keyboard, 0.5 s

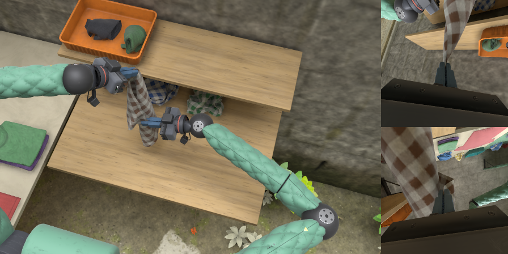R -155 1394 750, -96 21 18, -19 0 -98, 2. L -173 1132 785, 64 57 51, -63 1 78, 2. Base. Camera 1705, 0 89 46, 100 -1 0

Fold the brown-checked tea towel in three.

R> d29 r9 s4 k1 e1 l5 L> a4 f5 w3 k2 q10 j2 x2
